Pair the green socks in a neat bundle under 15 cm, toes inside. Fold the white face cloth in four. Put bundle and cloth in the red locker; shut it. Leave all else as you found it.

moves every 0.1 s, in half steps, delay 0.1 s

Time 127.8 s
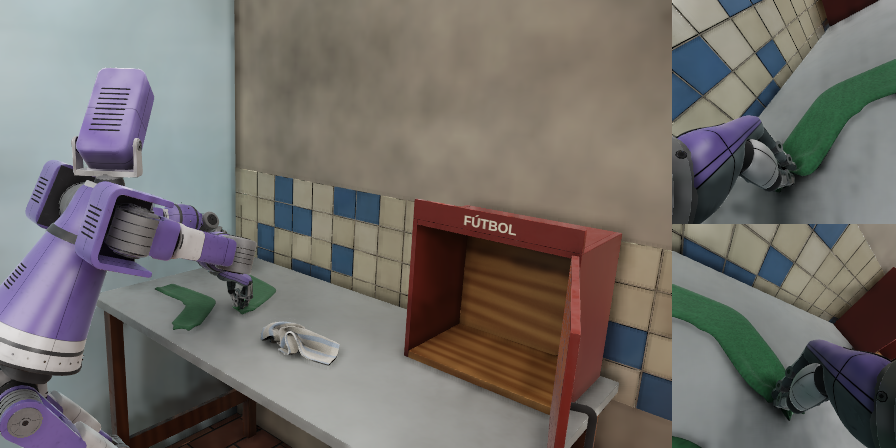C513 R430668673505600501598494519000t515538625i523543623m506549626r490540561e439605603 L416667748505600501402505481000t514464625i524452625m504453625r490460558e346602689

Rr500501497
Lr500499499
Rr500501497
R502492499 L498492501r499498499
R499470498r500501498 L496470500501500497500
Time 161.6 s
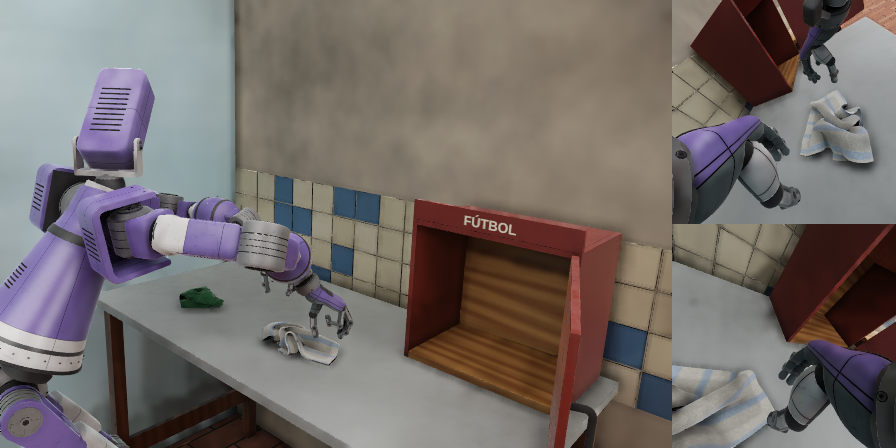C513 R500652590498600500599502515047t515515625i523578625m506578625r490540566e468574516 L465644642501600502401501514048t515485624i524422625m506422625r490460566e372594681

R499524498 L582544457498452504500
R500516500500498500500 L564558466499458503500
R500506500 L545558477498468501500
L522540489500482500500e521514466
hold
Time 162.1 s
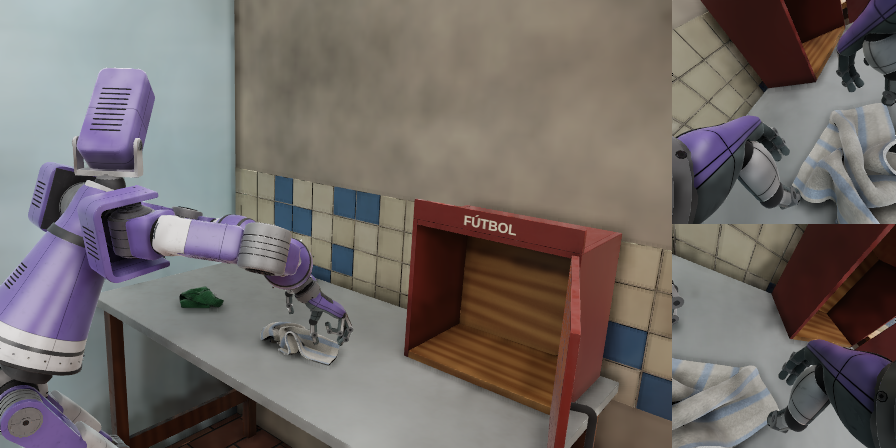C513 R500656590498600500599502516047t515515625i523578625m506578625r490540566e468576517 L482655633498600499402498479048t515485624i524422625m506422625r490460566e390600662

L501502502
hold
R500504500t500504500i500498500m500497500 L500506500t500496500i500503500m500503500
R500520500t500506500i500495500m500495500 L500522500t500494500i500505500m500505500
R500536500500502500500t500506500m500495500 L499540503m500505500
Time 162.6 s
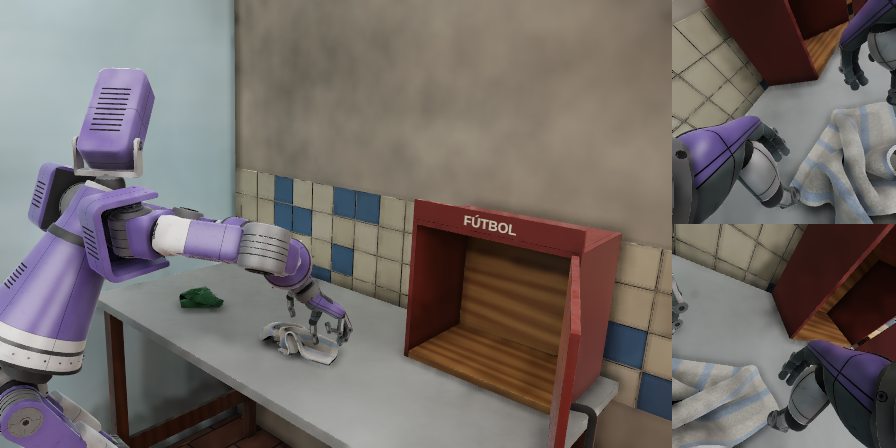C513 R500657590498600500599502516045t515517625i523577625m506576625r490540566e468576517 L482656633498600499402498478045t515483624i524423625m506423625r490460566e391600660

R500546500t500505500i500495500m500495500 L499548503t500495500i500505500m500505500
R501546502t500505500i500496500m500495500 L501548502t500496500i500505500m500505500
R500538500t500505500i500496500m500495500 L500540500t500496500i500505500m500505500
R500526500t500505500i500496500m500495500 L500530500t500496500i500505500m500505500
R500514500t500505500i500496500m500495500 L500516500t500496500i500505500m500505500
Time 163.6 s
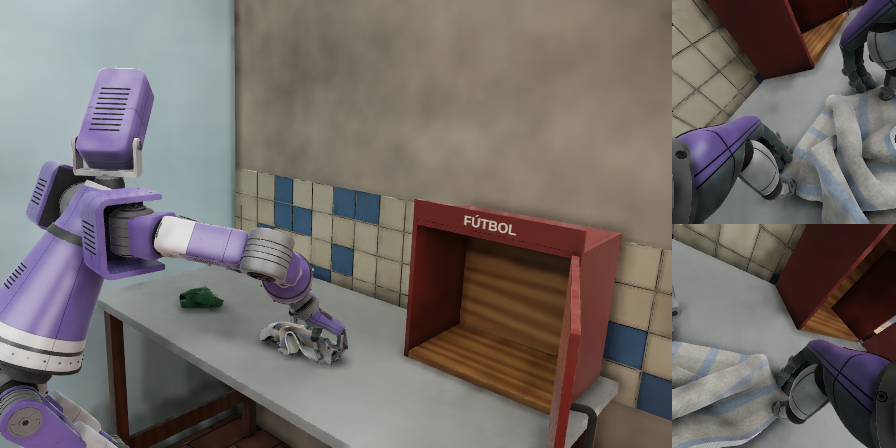C513 R500667590499600500599501515017t514531624i523564625m506560625r490540566e469580521 L483667633499600499402499478018t514471625i524437625m506439626r490460566e391607657

Ri500496500m500495500 Lt501493500i500505500m500505500
Rt500504500i500496500m500495500 Lt501493500i500505500m500506500
Rt500505500i500495500m500495500 Lt500492499i500505500m500506500
Ri500495500m500494500 Lt500492499i500506500m500506500
Rt500505500i500495500m500494500 Lt500497499i499506500m500506499
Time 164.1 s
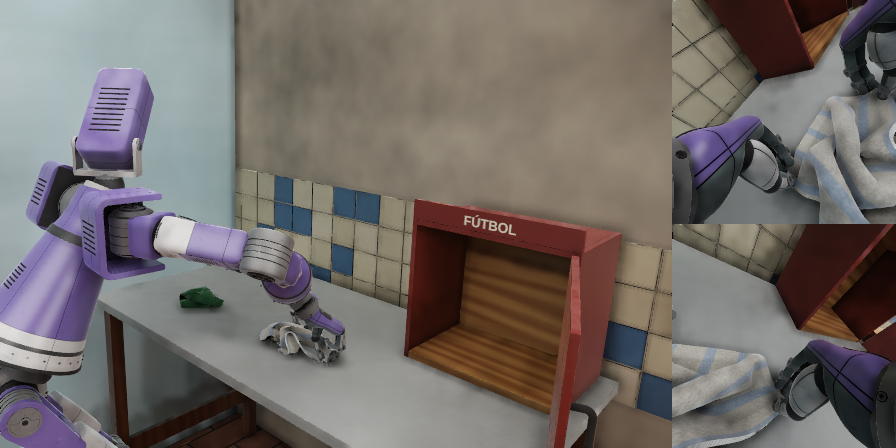C513 R500667590499600500599501515008t515533625i523559625m506554626r490540566e469580521 L482667633499600499402499478005t515465625i524443626m506446626r490460566e391607657

Rt500506500i500495500m500494500 Li499506499m500507499
Rt501502499i500495500m500495499 Li499507499
Ri500495500 Li500506499m500503499
Ri500494499m499497498 Li500506499
Ri500494498 Lt501489497i499504498m499507497r500500499
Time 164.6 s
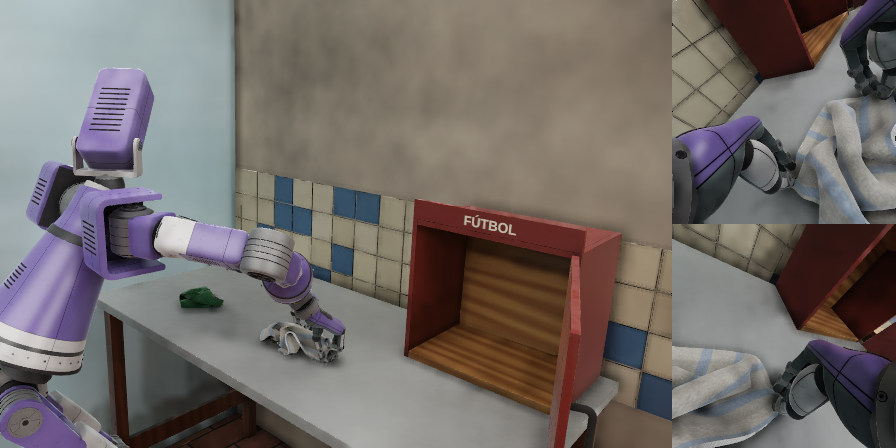C513 R500667590499600500599501515004t515533625i524552626m507550627r490540566e469580521 L483667633499600499402499478001t515465625i524450626m507449627r490460566e391607657

Rt501508498i499497498m499495497 Lt502481494i497507497m498511495r500500497
Rt502516496i498495498m499491496r500500497 Lt503475491i496509496m498514493
R499508498t502524492i497492496m499487493 Lr500500497
Rt503525491i497490496r500500497 Lr500500497
R499506498t503524491r500500497 L496508500501498502500
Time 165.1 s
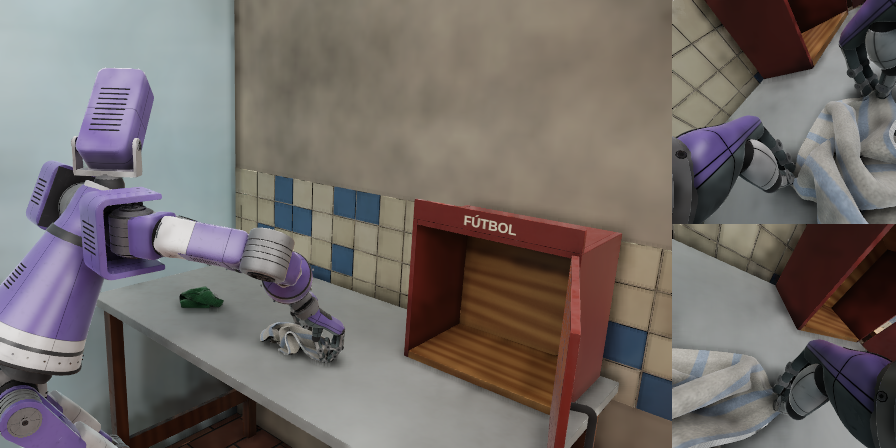C513 R500667590499600500599501515001t514534625i523551625m504549626r490540563e469580521 L482668633499600499402499478000t515463625i523452625m507450627r490460562e391607657

R496488498499494498500 L485490498500496500500t503476490r500500497
R491466496501486497500r500500497 L469468495501496497500i498509496r500499497e483488534
R482440497502480496500r500501497 L454442490502494496500e474478546
R477422497504476495500 L443422488503492493500r500499498e473472549
R477418497504474495500r500501497 L439416488501492495500r500499498e473472544
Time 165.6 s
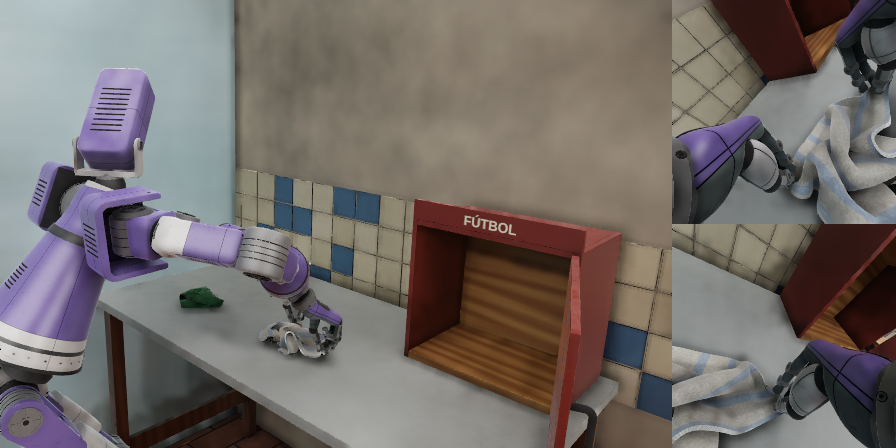C513 R497657590501600502596499528001t514534625i523551625m503549626r490541559e466577513 L474657631502600501404502474000t515462625i523456623m507450627r490459558e386603666

R479418496504472495500 L439416488501492495500i498504498e474470539
R477416497503470493500r500501498 L439416488502490496500r500499499e480470533
R477418497503472493500 L441416487502490496500e486468527
R480416498504472495500r500501499 L443414488502490496500e490466522
R483414499504470495500r500501499 L446412488503490493500e493460519
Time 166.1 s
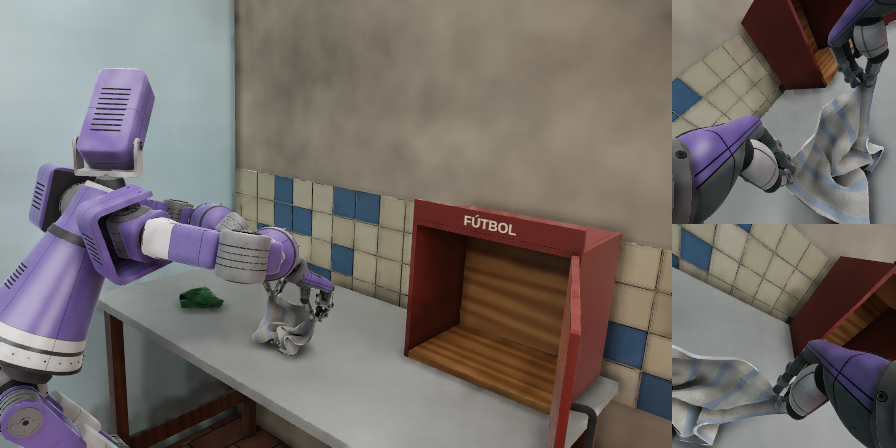C513 R492635589506600506586492551001t514534625i523551625m503549626r490542556e458575499 L459635628507600503406508466000t515462624i522455623m507450627r490458556e381595674

R483414499506468494500 L450412491503490493500r499499499
R482414497505466492500 L454410490504490495500
R485414498505466492500 L457412491504490495500
R487414498503466493500 L462412491503490493500e508438502
R489416497504466495500 L464414491503488493500e505404504
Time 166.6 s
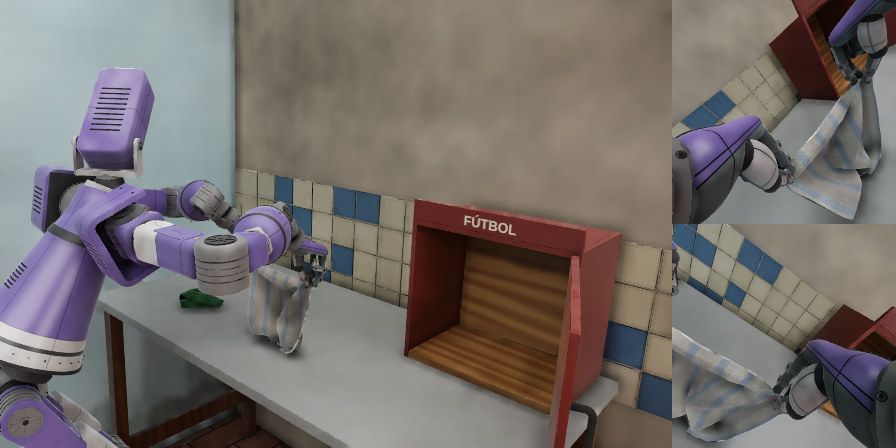C513 R488614589509599512568485571001t515534625i523551625m503549626r490543556e452576492 L448615626513599507410514459000t515462624i522455623m507450627r489457555e381587676

R489420497506466494500 L467416492503488493500e500386500
R492430498506472494500 L473428493504490495500e493398500
R493446500502478496500 L479446496502494496500e489422497
R496470500501486497500 L487470498e492454495
R501492502 L497492502500498500500e496480498
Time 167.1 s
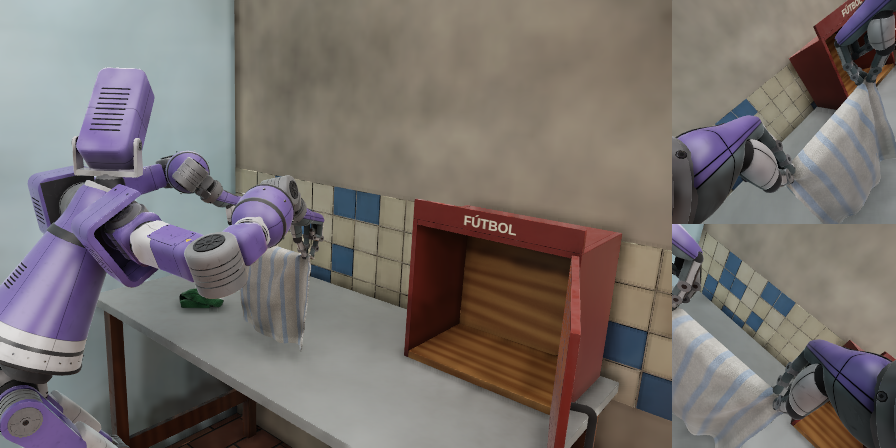C513 R485596589510598518548480585000t515534625i523551625m503548626r490543556e450576490 L441597624518598510415521452000t515462624i522455623m507449627r489457555e380563676

R511514510500500500500 L509512511e495492503
R517530520 L518528522499500503500
R526544531498500501500 L525542534
R533552539498500501500 L530552538499500503500
R535558542497500502500 L533558543498500501500
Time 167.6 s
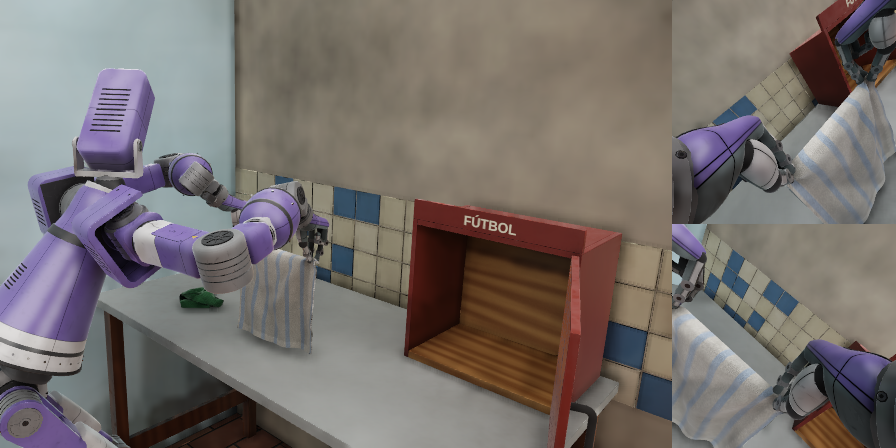C513 R490604595510598517547481586000t515534625i523551625m503548626r490543556e454574494 L446604630516598510415519452000t515462624i522455623m507449627r489457555e377565679

R533556543 L535556542498500501500
R532554541497502499500 L533556543498500501500
R535556542 L534558545499500503500
R536554544498500501500 L537556545
R537554545 L537556545498500501500
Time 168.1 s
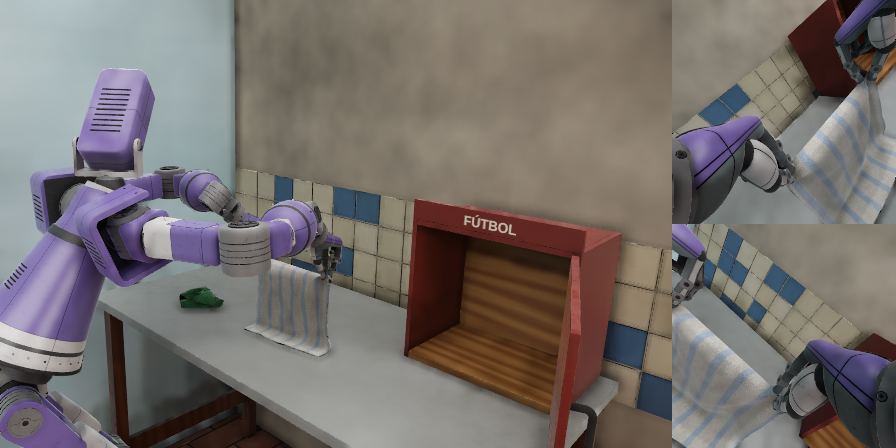C513 R498617605509599515548483586000t515534625i523551625m503548626r490543556e461571503 L454617640514599509414517451000t515462624i522455623m507449627r489457555e375573681

R537552545498500501500e529490555 L535552546498500501500
R537552545 L536552548498500501500
R538548547 L539552549
R537552545497500499500 L539554549499500503500
R537548545 L537550545
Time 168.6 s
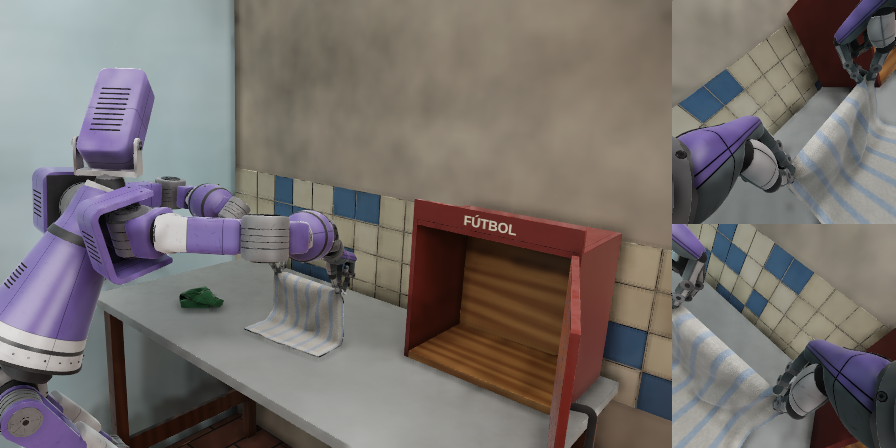C513 R508631617507599513547485587000t515534625i523551625m503548626r490543556e468571519 L463631652513599508414515451000t515462624i522455623m507449627r489457555e374581682

R537548545 L537550545
R533542539498500501500 L531544540500500500500
R525532529 L524534532e508512493
R515518517 L513518518
L506506506500500500500
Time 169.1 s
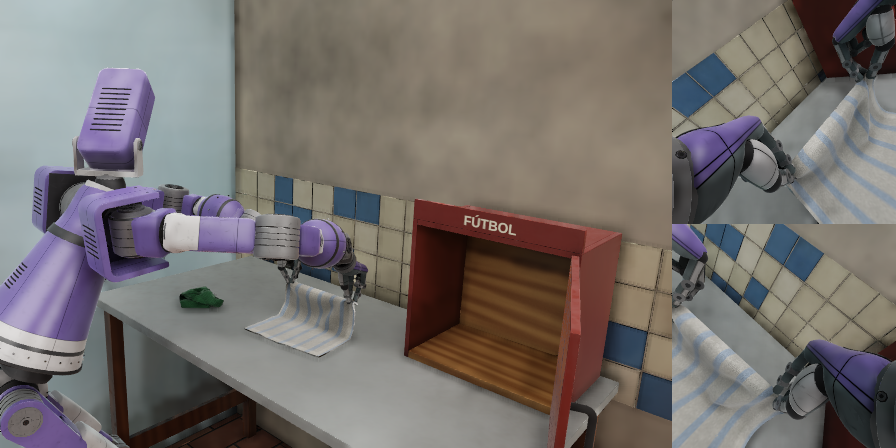C513 R516641626506599511547487587000t515534625i523551625m503548626r490543556e472574534 L471642662511599507414513451000t515462624i522455623m507449627r489457555e376587680

hold
hold
hold
R487504494502500499500 L483504492501498497500
R472510484503498498500 L467508480501498495500
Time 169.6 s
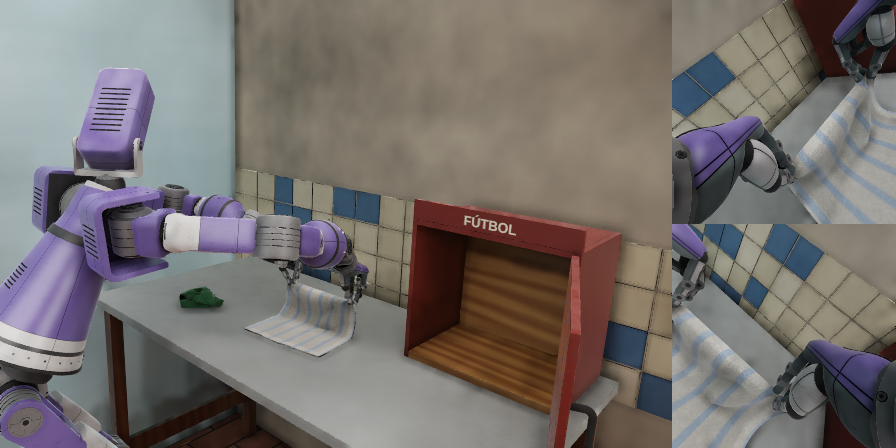C513 R516641627507599512547486587000t515534625i523551625m503548626r490543556e472575535 L471642662511599507414513451000t515462624i522455623m507449627r489457555e377587679

R459516471507496496500 L453514468503496493500
R454520462508496498500 L448520457503496493500
R455526453506498499500 L449526451503498493500e484520505
R457530449505498497500 L454530448e493520500
R464536452 L465536454502500499500e499526494
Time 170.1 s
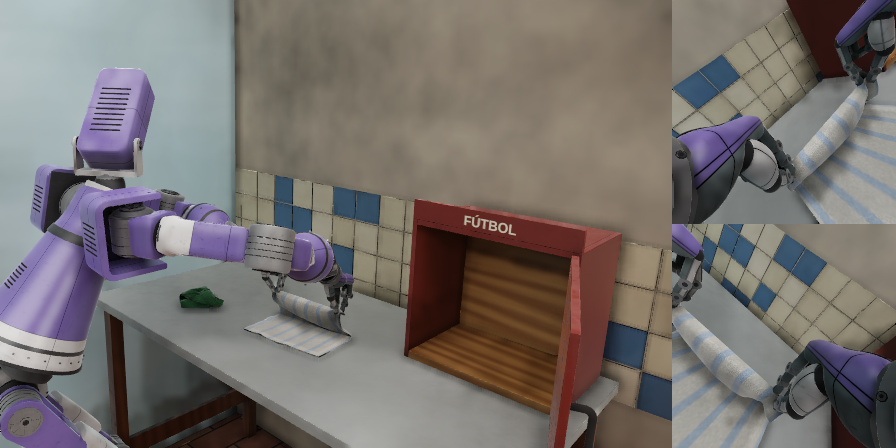C513 R505646618509598517545481587000t515534625i523551625m503548626r490543556e470577523 L459646652517598510416520449000t515462624i522455623m507449627r489457555e371592682

R468544459 L470544458e501532490
R476546468 L476544468500500500500e501530490
R480548475 L480548475500500500500e499530491
R486548481 L485548479e501530490
R491544485 L488544484e500526488
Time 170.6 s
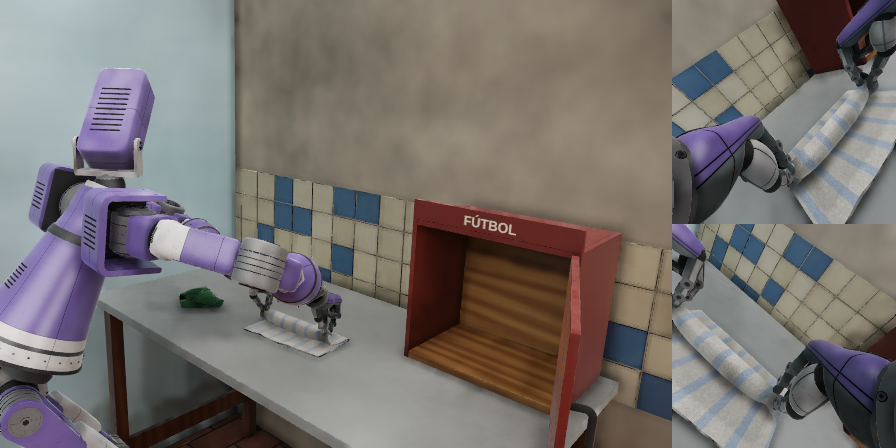C513 R498659608510598518544479587000t515534625i523551625m503548626r490543556e466584513 L452659643518598510416521450000t515462624i522455623m507449627r489457555e371601679

R493536488 L491536489e498522492
R493526492 L493528492e499516494
R495518496 L495518496
R499506498
hold
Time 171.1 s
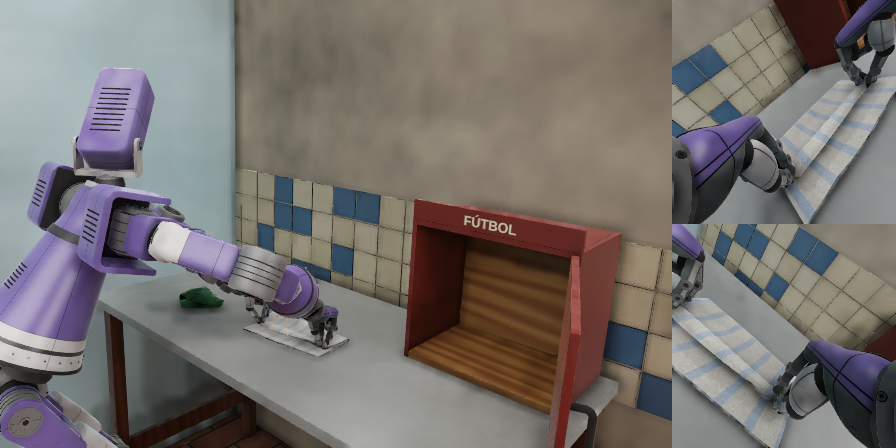C513 R496664607510598518544479587000t515535625i523551625m503548626r490543556e465587513 L451665641518598510416521449000t515462624i522455623m507449627r489457555e371605678

hold
R502502499t502519493i499493497m502491495r500500501 L500498500t502482493i499501499m498510494r500501501
R502498499t501503498i501509500m503507499r500498504 L500496500t501501499i503485503m499493499r501502504
R502496499t500484500i502526501m503527500r500500506 L501494502t500522501i503467504m500473500r501502506
R500492500t499476500i500526501m502532500r500498508 L501490502t500528501i502467502m500469500r501503507
R498484501t499476501i499519500m501526500r500498507 L500484500t499530500i500470499m499475497r500502507
R500478500t500487500i499511499m500513499r500498504 L500478500t500515499i497480496m499482496r500501505
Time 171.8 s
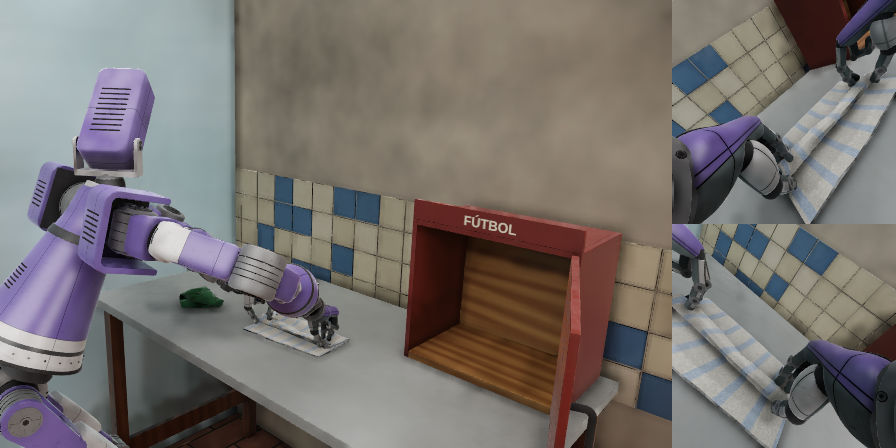C513 R497664606510598518544479587032t515524624i525571626m506570626r490542561e465586513 L451664641518598510416521450034t515477625i525429627m507427627r490459561e371604678

R501476502497500502500r500499502 L501476502498500504500i498491498m500491497
R501478502491500505500t500499500m500501500 L503478501495500508500i499499500m500498500r500499501
R502476503488500507500 L503476501493500511500m501503501
R501476502488500507500e507472512 L503476501493500511500i501503501
R500480500490500506500e506474510 L500480500495500510500i500503501m501503501
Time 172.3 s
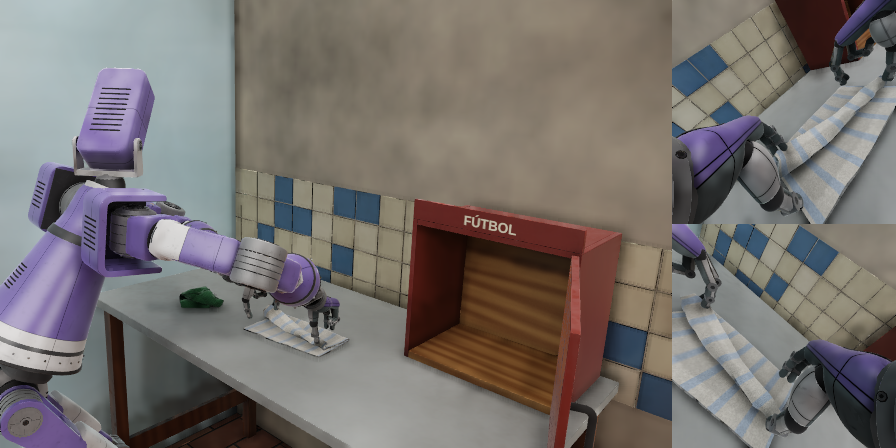C513 R497658607507599513545485588057t515511625i524582626m506583625r490540566e466582513 L451658641513599508415515449064t515492624i523413625m506413624r490460566e372600679

R500486500493500504500 L500486500495500508500i500502501e507482503
R501492502 L500492500m500502501
R501496502498500501500
hold
hold
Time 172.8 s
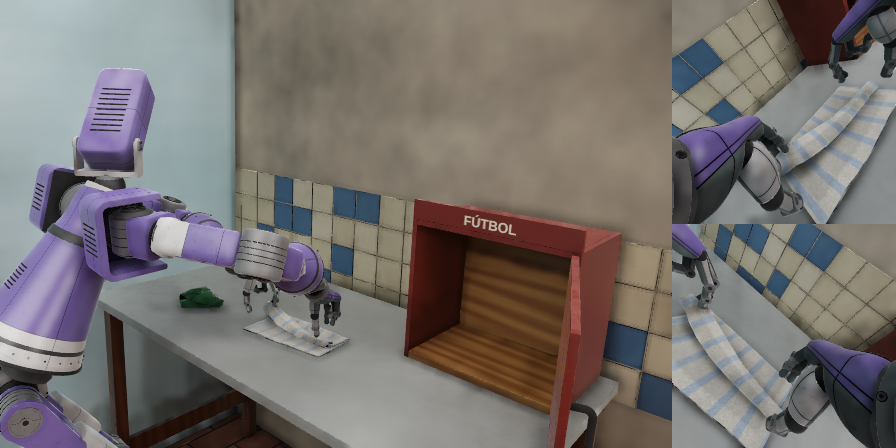C513 R497655607504600508545491589057t515511625i524582626m506582625r490540566e467578515 L451655641508600504415509448061t515492624i524416626m506416626r490460566e373597680

hold
hold
R495510508 L497504495i500499499m500500499
R490520515498500501500 L492508491499500503500
R490532518496500500500 L489512486m500499499
R489540513494500501500 L485512483499500503500i500499500
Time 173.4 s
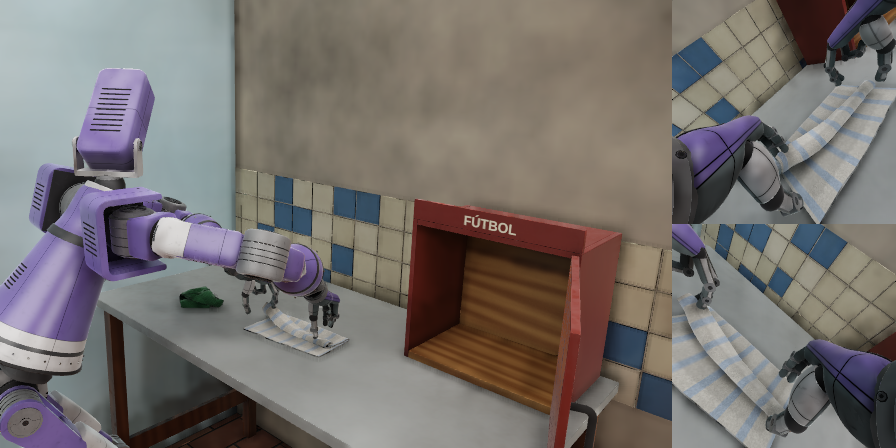C513 R496657609503600507545492589057t515511625i524582626m506582625r490540566e468579517 L450656640507600504415508448061t515492624i524416625m506416625r490460566e373598679

R488540500495500503500 L483512480499500503500i500499500
R487530487497500502500 L482512478499500503500
R483516475 L482510478499500503500
R476506468 L480510479499500503500
R475500466 L483510480499500503500m500500501
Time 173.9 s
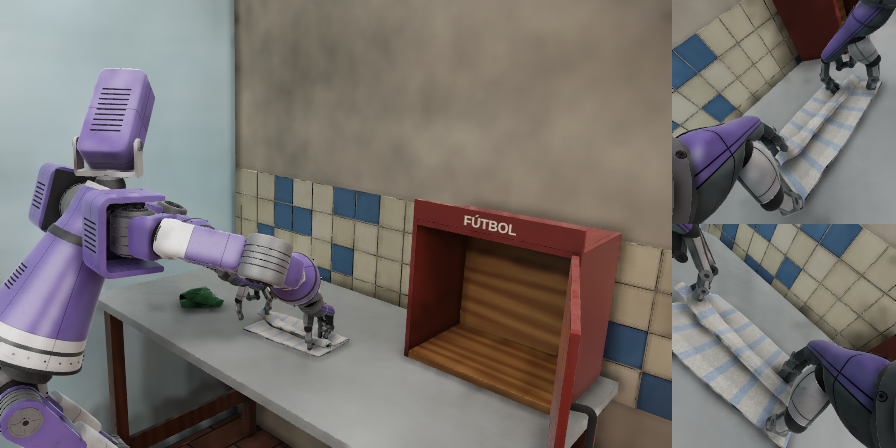C513 R491665605502600504545496589057t515511625i524582626m506582625r490540566e468582517 L445659634504600503415505448062t515492624i524415625m506415625r490460566e373601678

R475500466 L483510480499500503500e504502495
R474496464 L483510480
R474492464502500499500 L483510480498500501500
R474486464503500498500 L481514481m501501500
R473476467506498499500 L484512482
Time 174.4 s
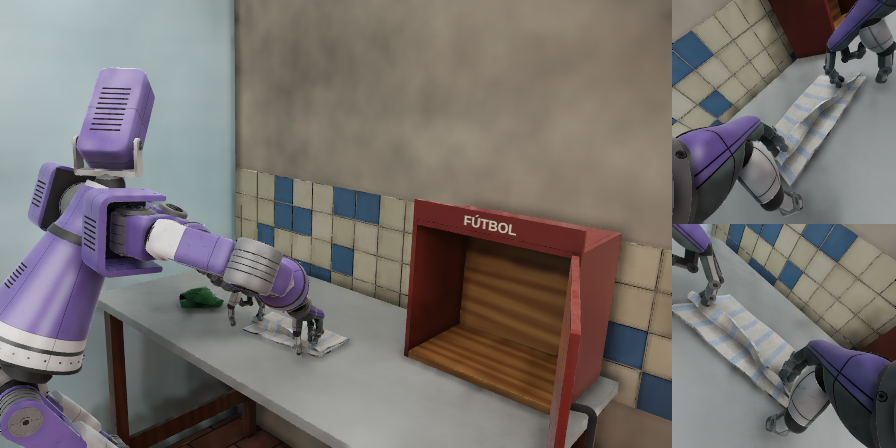C513 R485664597503600505546495589057t515511625i524582626m506582625r490540566e464582508 L441661629503600502415504448062t515492624i524415625m506414626r490460566e374602677

R482458478508498498500 L485512483
R495444491509500495500 L489510486
R500446500507500496500
R501456502506500499500 Li499500500m500501499
R501474502504500500500 Li499500501
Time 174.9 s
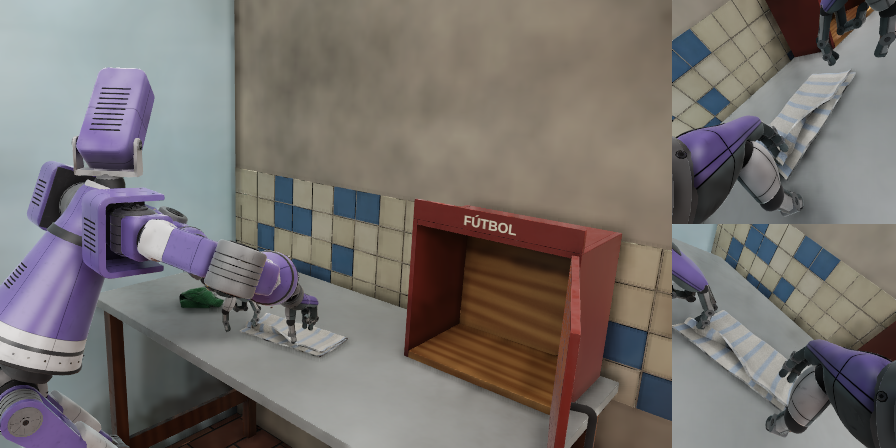C513 R482651594506599512545487588057t515511625i524582626m506582625r490540566e457580497 L438664626503600502414504448062t515492624i524415625m507415626r490460566e374605675

hold
Lm500501500
hold
Li498506499
Li498507500m500501500
hold
Li499505501
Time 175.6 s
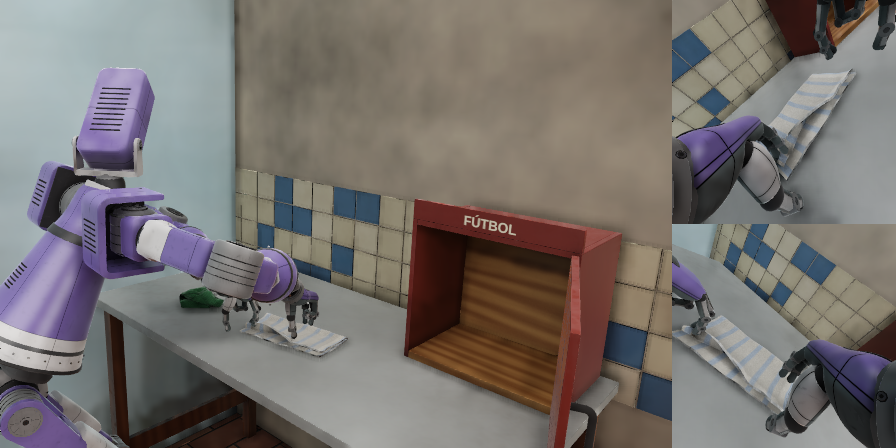C513 R482650594506599513545486588057t515511625i524582626m506582625r490540566e456580497 L438664626503600502414504448059t515492624i522419626m506417625r490460566e374605675

Li499506500
Li499506500
Li499507500
Li500506500
Li500507500
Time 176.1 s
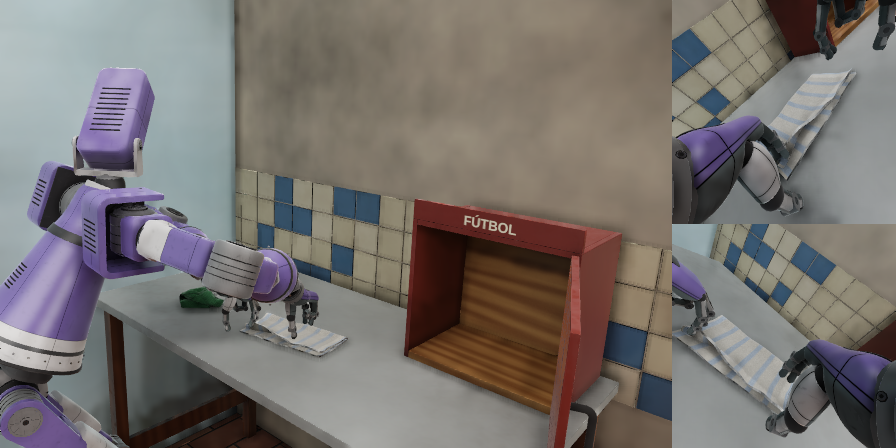C513 R482650594506599513545486588057t515511625i524582626m506582625r490540566e456580497 L438664626503600502414504448055t515492624i521427626m506417625r490460566e374605675

Li500507499
Li500507499
hold
hold
L494502494
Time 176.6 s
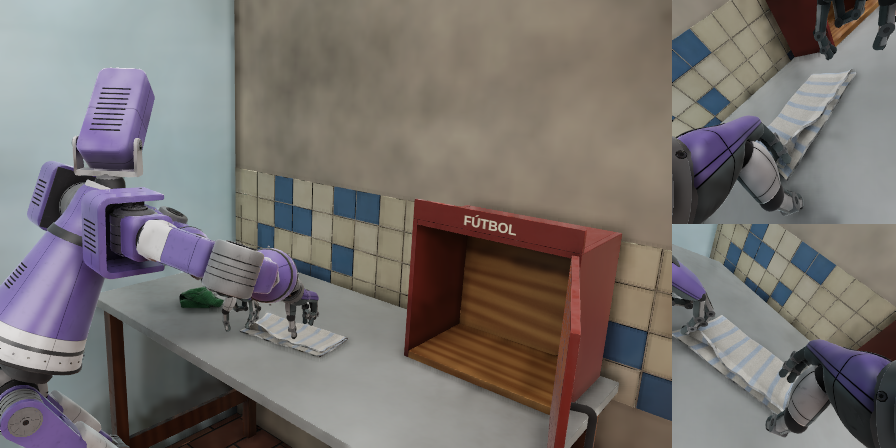C513 R482650594506599513545486588057t515511625i524582626m506582625r490540566e456580497 L438664626503600502414504448050t515492624i521436625m506416625r490460566e374605675

L488504488
L483502480
L480498475e509504492
L481488472501500497500e511500491
L482476474503500493500e514496492
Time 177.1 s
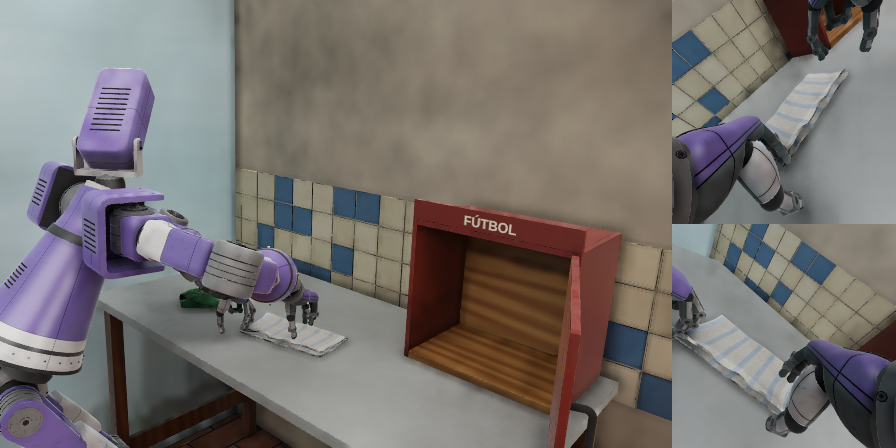C513 R482650594506599513545486588057t515511625i524582626m506582625r490540566e456580497 L434664622503600502415504448050t515492624i521437625m506416625r490460566e375607674

L490456483505500492500
L499444494506500491500
L506444499506500491500
L504456500505500492500
L502474499
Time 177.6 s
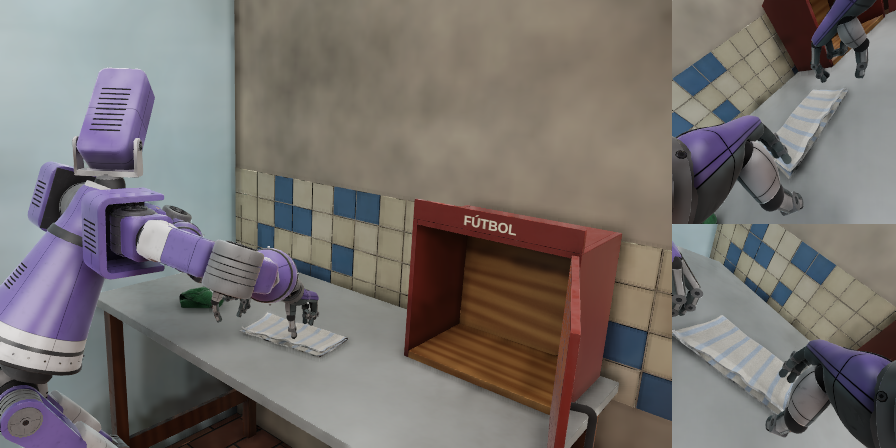C513 R482650594506599513545486588057t515511625i524582626m506582625r490540566e456580497 L433652619511599507415513449050t515492624i521437625m506416625r490460566e378603673

hold
hold
hold
L493498523498496504500t500493500i502488500m500505500e484488517
L483494550496492505500e463482536
L475490574494490506500m500505500e441480550
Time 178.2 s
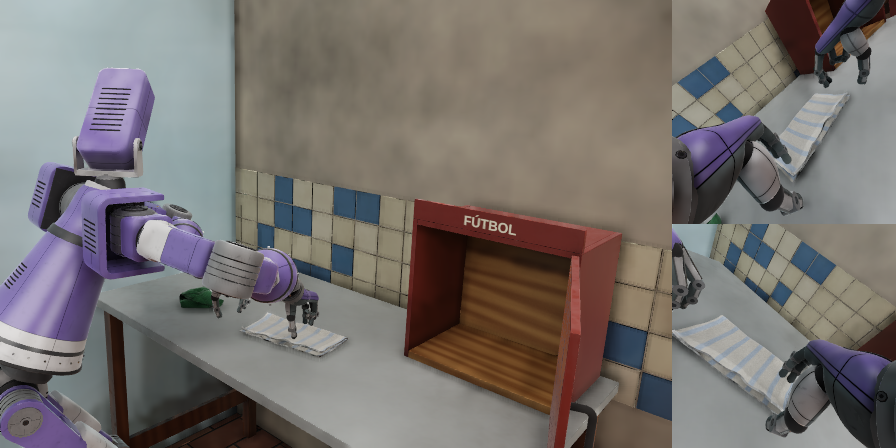C513 R483650594506599513545486588057t515511625i524582626m506582625r490540566e456579497 L433649622510599507416512447049t515489624i522431625m506419625r490460566e375600676

L470490589492488510500t499494500m500505500e425478555
L466490595492486510500t500496500i500501500m500501500e417474555
L465492593492486510500t500490499i500505499m500503499r500500498e414474547
L461496594492486510500t500498500i500501500m500501500r500501500e410476541
L458496593492486510500t500501500i500498500r500500501e409478532
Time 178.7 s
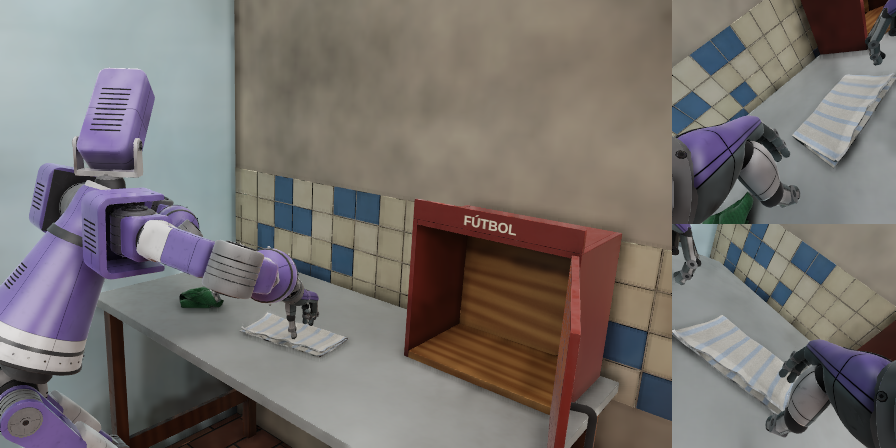C513 R482650594506599513545486588057t515511625i524582626m506582625r490540566e456580497 L425647642503600501421503438041t515481624i523427625m506423625r490460566e359596687

L454504591494486509500r500500501e411480526
L452506587494486509500e411480519
L448510588494488509500e410482513
L448510583494490509500e415482507
L453512573495490508500e429486503
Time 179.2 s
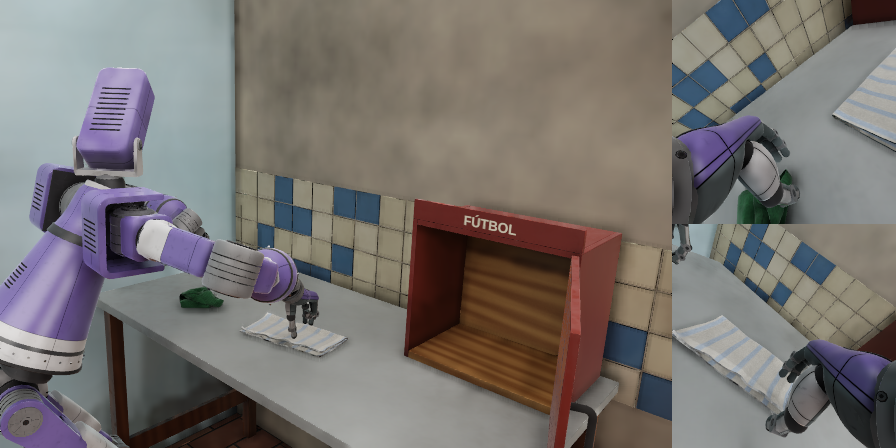C513 R482650594506599513545486588057t515511625i524582626m506582625r490540566e456580497 L411648668495600493430492429042t515482624i523425625m506424625r490460566e330589694

L465508554496492505500
L481506530
hold
L500500500
hold
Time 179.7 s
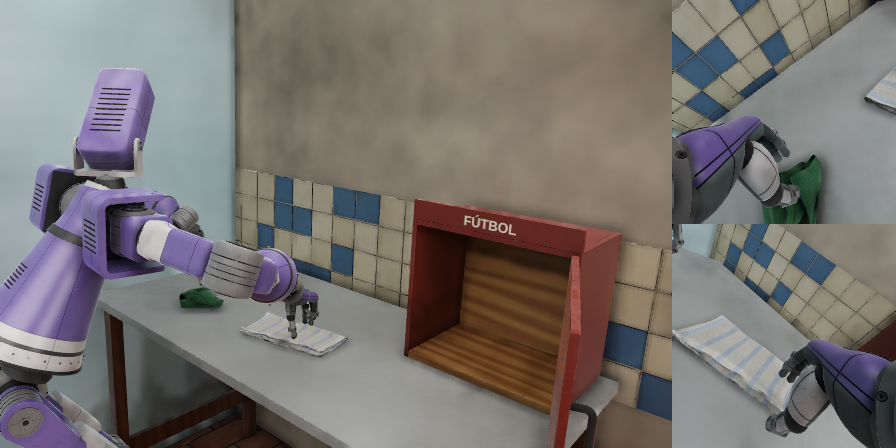C513 R482650594506599513545486588057t515511625i524582626m506582625r490540566e456580497 L405650677492599490434488426042t515482624i523425625m506424625r490460566e323588694

L500502500t500497500i500502500m500502500
L499516498503500498500t500495500i500504500m500505500
L499530498505498497500i500504500
L498540497507498496500t500496500i500504500m500505500
L499538498505500497500t500497500i500504500m500505500
L499532498503500498500t500497500i500504500m500505500
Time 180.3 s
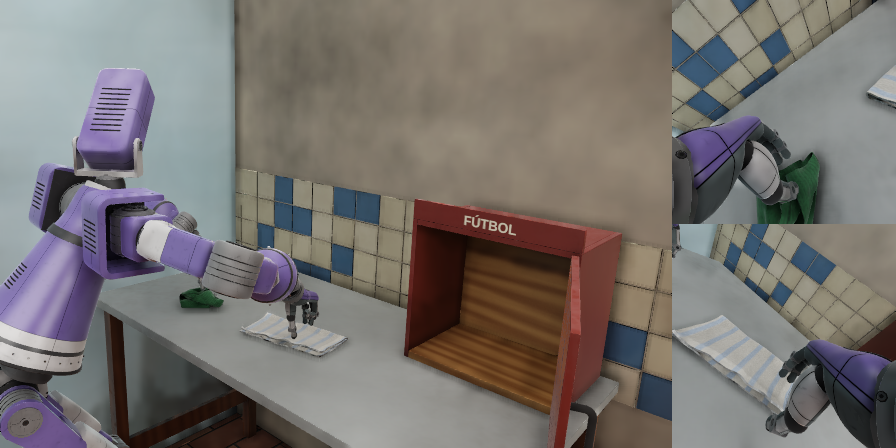C513 R482650594506599513545486588057t515511625i524582626m506582625r490540566e456580497 L405655677494600494434491425033t515477624i523429625m506429625r490460566e323591694

L500524500t500497500i500504500m500505500
L499512498t500496500i500504500m500505500
L496504498i500504500m500505500
L496500498t500496500i500504500m500505500
L496500498t499496500i500504500m500505500
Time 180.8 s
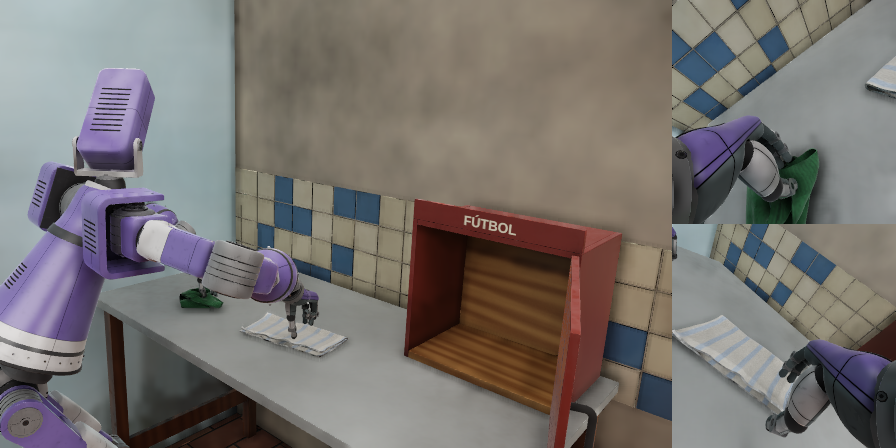C513 R482650594506599513545486588057t515511625i524582626m506582625r490540566e456580497 L404660677495600495434493425021t516472624i523435625m506437625r490460566e323594693

L498500497t499496500i500504500m500505500
L498500497t500496500i500504500m500505500
L498500497t500496500i500505500m500505500
L498500497t500496500i500505500m500505500
L496500498t500496500i500505500m500505500
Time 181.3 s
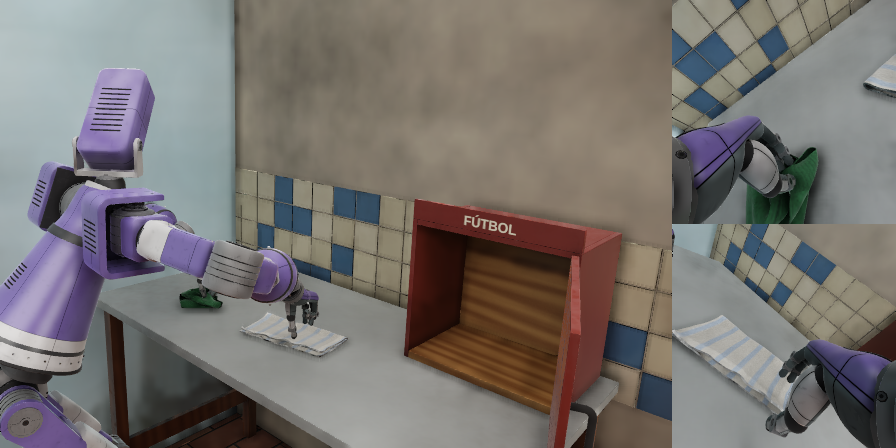C513 R482650594506599513545486588057t515511625i524582626m506582625r490540566e456580497 L404660676495600495434493425008t515466624i523442625m506445625r490460566e323594693

Lt500496500i500505500m500505500
L499500498t500496500i500505500m500505500
Lt500495500i500505500m500505500
Lt500494500i500506499
Lt500493500
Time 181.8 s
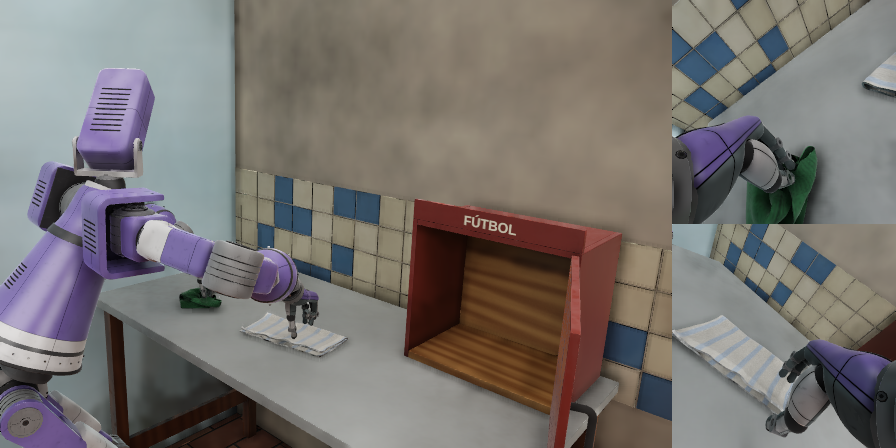C513 R482650594506599513545486588057t515511625i524582626m506582625r490540566e456580497 L403660675495600495434493425000t515463625i524448626m507450627r490460566e323594693

Lt500493499i500502499
Lt500489496i499504498m499507496r500500499
Lt501484494i498507497m499509495r500500497
Lt501481493i497509497m498511494
Lr500500497
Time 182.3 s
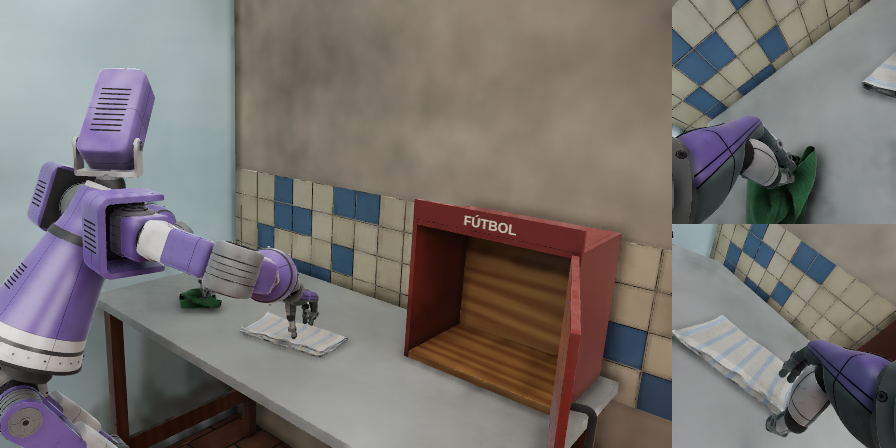C513 R482650594506599513545486588057t515511625i524582626m506582625r490540566e456580497 L403660675495600495434493425000t515462626i524451625m507450627r490460565e323594693

L498498501r500500497
L496492505
L492486510501500497500r500500497
L485482514502500496500r500500497
L476482519502498496500e467478499
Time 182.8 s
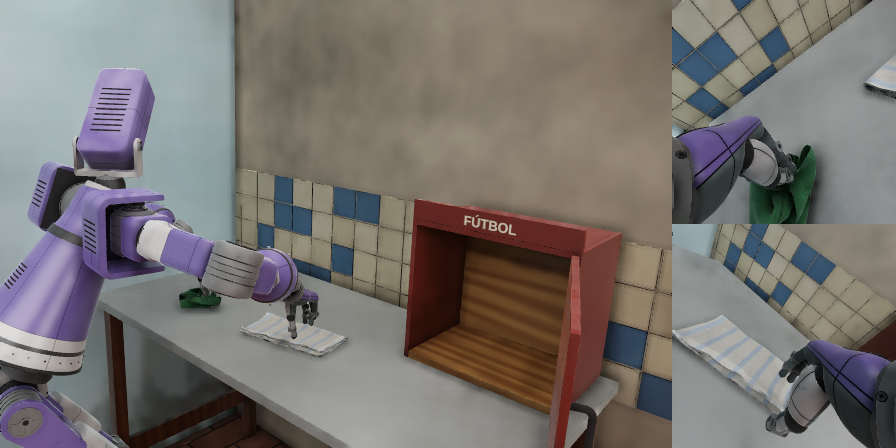C513 R482650594506599513545486588057t515511625i524582626m506582625r490540566e456580497 L403659676496600495434494425000t514461625i524453624m504450627r490460561e321593693

L474488523502496499500r500499497
L473494526502494499500
L472500524
L474504523502496499500r500499499
L482508516
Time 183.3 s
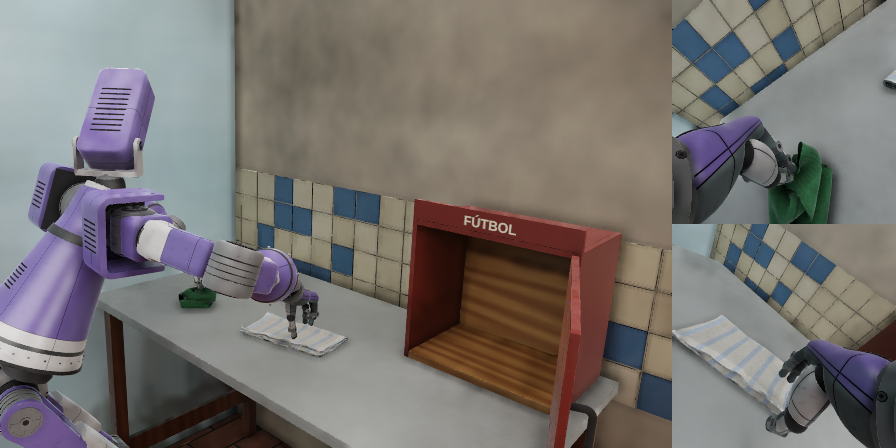C513 R482650594506599513545486588057t515511625i524582626m506582625r490540566e456580497 L395656683498600497436496423000t514461625i524453624m504450627r490459557e311589692

L487510510r500498499
hold
hold
hold
hold
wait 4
